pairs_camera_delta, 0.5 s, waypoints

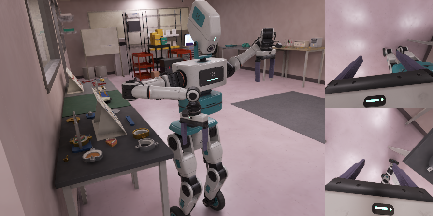R 157 181 1145, 7 94 32, -74 -17 65, 107. L 623 -184 1432, 7 94 32, -82 24 -52, 128. Base. Camera 1498, -7 -95 -32

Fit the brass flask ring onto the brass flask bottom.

R: position x=-3 y=-2 z=+2 rotation rx=-0.1 ry=+0.1 rz=-0.1 | L: position x=-2 y=-1 z=+1 rotation rx=-0.1 ry=+0.1 rz=-0.1 | base forward=-102 left=+8 turn_left=-9.2
